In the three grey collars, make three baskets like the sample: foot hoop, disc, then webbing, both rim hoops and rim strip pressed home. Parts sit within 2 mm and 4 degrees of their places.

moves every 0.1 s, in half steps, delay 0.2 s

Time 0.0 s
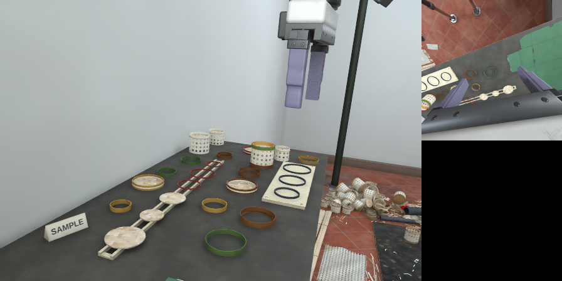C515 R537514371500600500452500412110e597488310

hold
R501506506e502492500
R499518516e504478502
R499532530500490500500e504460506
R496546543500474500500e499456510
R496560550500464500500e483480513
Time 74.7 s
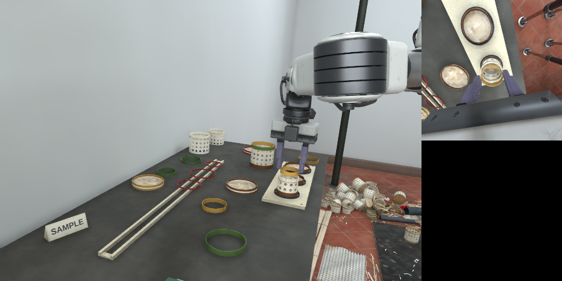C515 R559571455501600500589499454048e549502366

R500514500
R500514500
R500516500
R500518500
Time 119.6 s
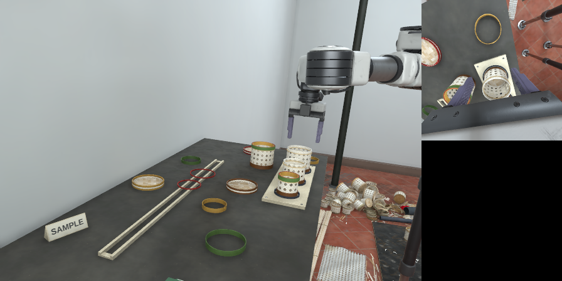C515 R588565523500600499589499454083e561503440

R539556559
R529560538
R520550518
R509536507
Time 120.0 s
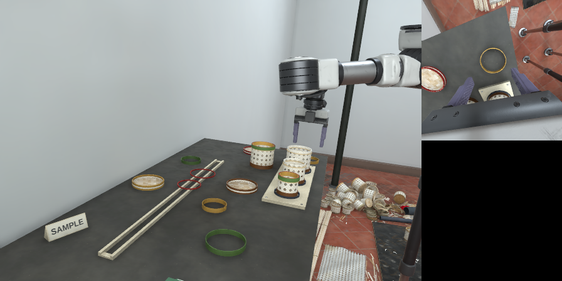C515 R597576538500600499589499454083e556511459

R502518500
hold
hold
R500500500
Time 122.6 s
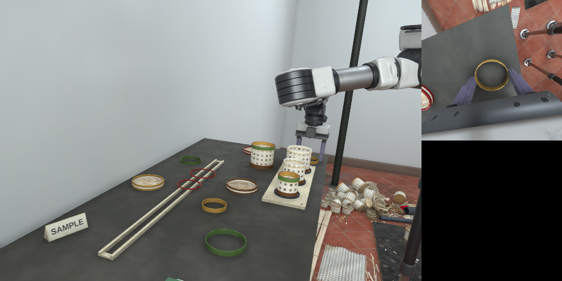C515 R598584538500600500589500454072e556513458

R472414454
R460422435
R451444418
R446464408
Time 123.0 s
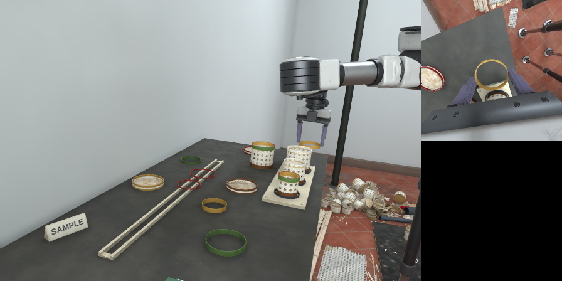C515 R594567531500600500589500454072e559504445

R446486410
R453500420
R467510443e549506438
R479512466e529512467
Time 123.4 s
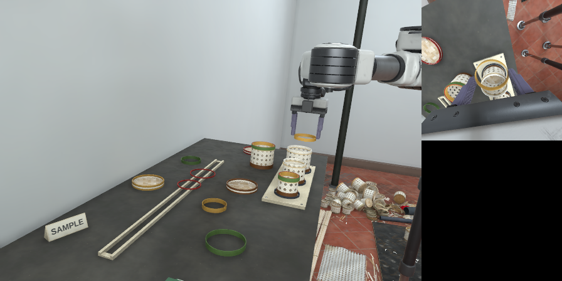C515 R583561513501600500589499454072e572500421

R489510485e513506485
hold
hold
hold
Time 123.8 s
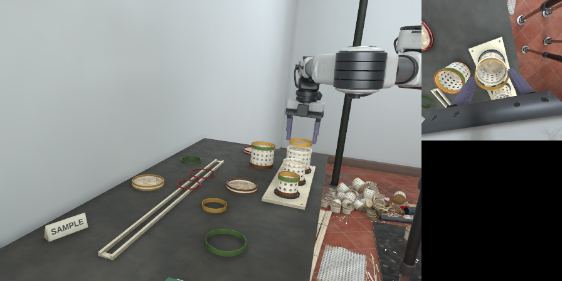C515 R579563506501600500589499454072e576502416

hold
R500512500
R500522502
R500522502
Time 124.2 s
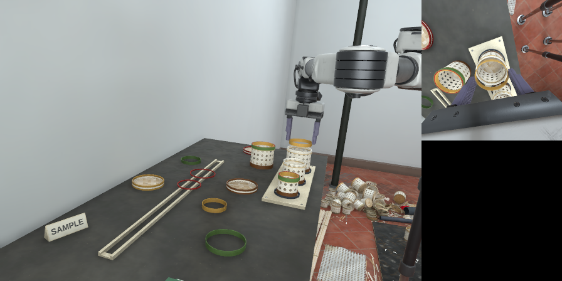C515 R579563506501600500589499454072e576502416

R500516500
R500514500
R500514500
R500516500
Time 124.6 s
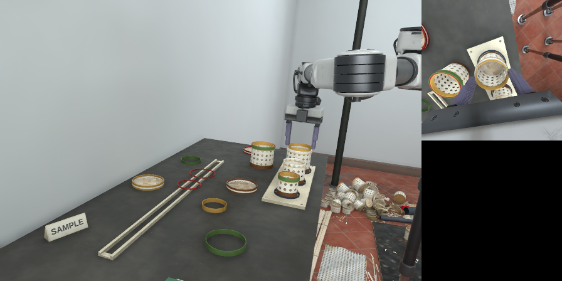C515 R579568506501600500589499454072e576504416

R500516500
R500516500
hold
hold
R500508500
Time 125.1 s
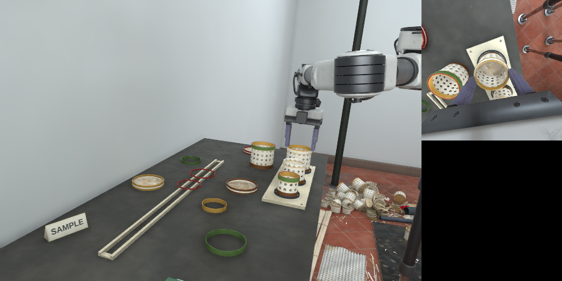C515 R579568506500600500589500454072e576504416

R502504500500500498510
R502502500
hold
hold
hold
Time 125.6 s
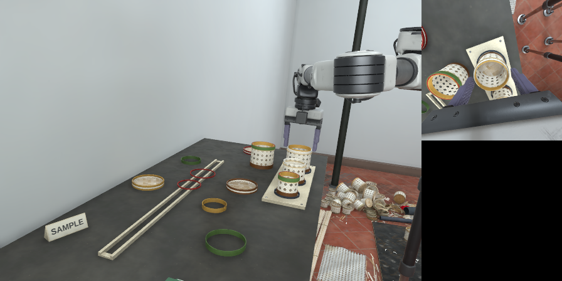C515 R580569506501600500589499454082e576504416

hold
R498482498
R493468493
R473472468
R449488444500500500489
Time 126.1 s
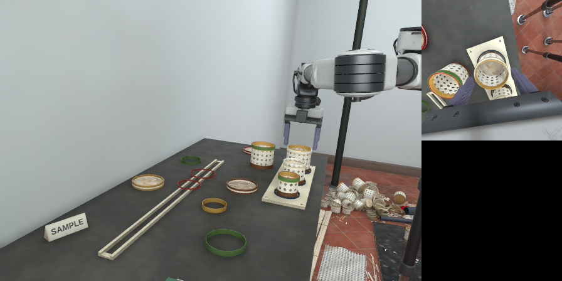C515 R579565506501600500589499454082e577502415

R434498427e562498445
R427504422e560506451
R427510422498500502500
R427514422
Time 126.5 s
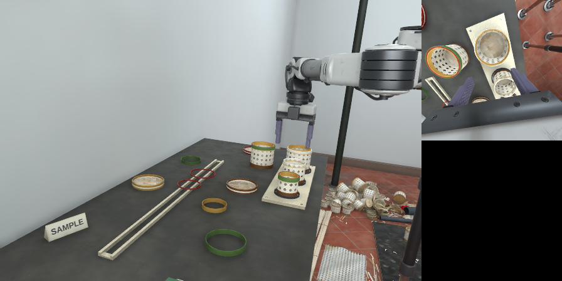C515 R566564492501600500589499454073e588501404

R427514420
R427516420
R427516422
R427516424e517512491
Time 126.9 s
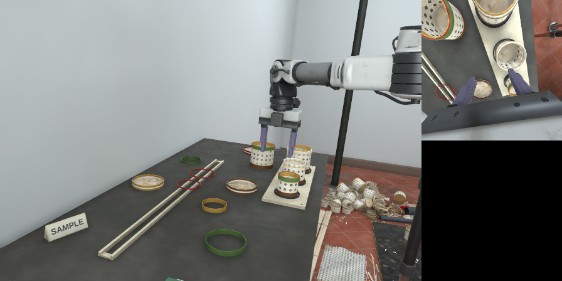C515 R550567475500600500589500454071e597501398

R427518424
R427520424
R427522422
R429524424
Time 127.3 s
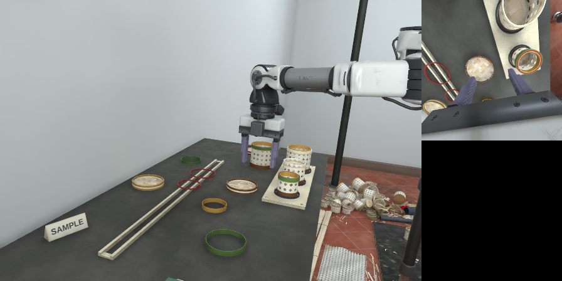C515 R534570459500600500589500454071e600503397

R430526426500500500500
R430526428
R436528433
R445528442
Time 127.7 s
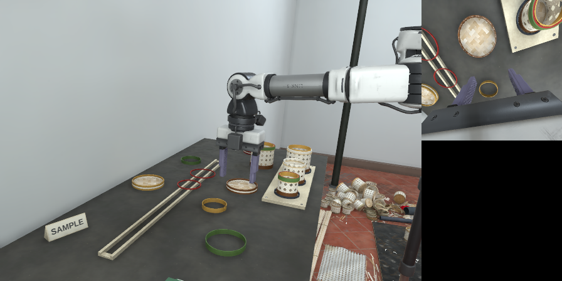C515 R519575443500600500589500454071e597505398

R463524461
R478520478
R489512491
hold
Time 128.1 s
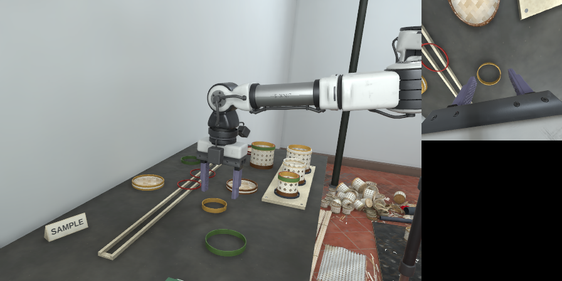C515 R510580433499600500589500454071e594508401

hold
R500500500
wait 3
R496508502
R490514505
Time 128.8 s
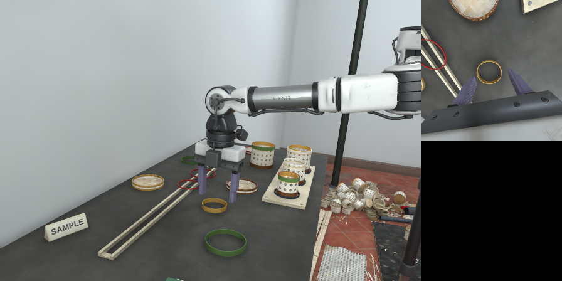C515 R510581433499600499589501454071e594508401

R492518505
R498518502
R500516500
R500512500
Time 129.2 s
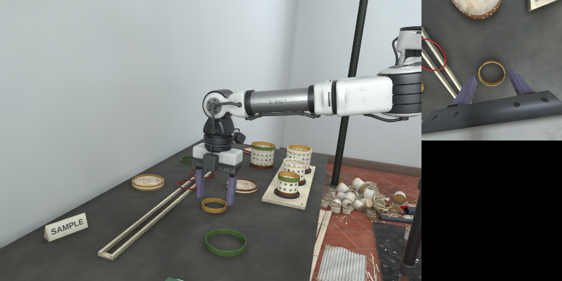C515 R508584434499600499589501454071e592510402

R500508500
hold
hold
R500500500500500500482
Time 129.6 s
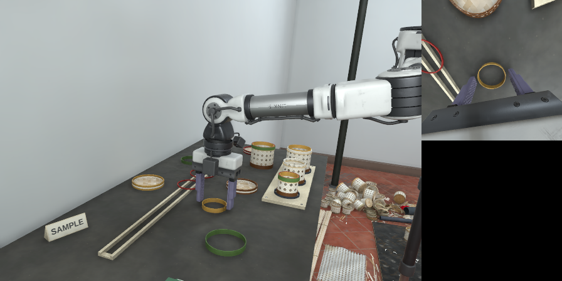C515 R508586434499600499589501454071e592511402

hold
hold
hold
hold
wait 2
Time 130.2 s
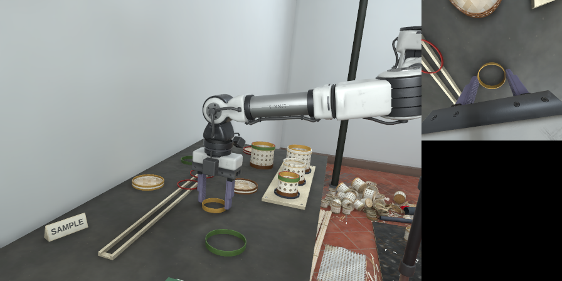C515 R508586434499600499589501454060e592511402

hold
R506484503500500500490
R513468511e511488491
R530456524e517484487
R549452538
R564452549
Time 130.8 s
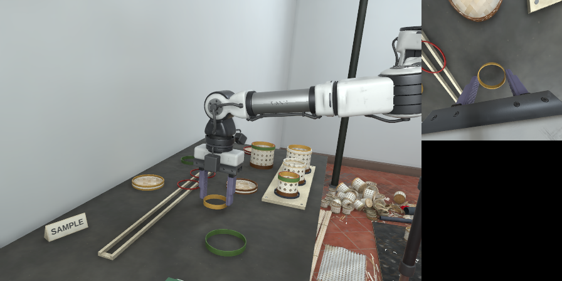C515 R510583435499600499589501454060e593509401

R575458556
R577464560
R579468562
R582472563
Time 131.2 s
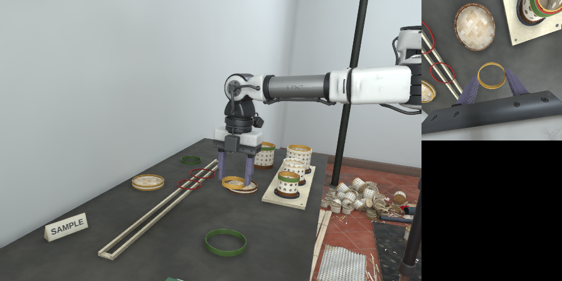C515 R525573446499600499589501454060e601503396

R582476563
R582480563e513496493
R582482563e508498495
R582484565e502500498
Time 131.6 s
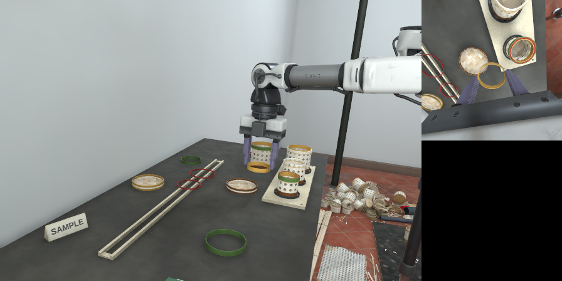C515 R542567459500600499589500454060e605500394

R582488563e492498503
R573494558
R562500549
R545506536
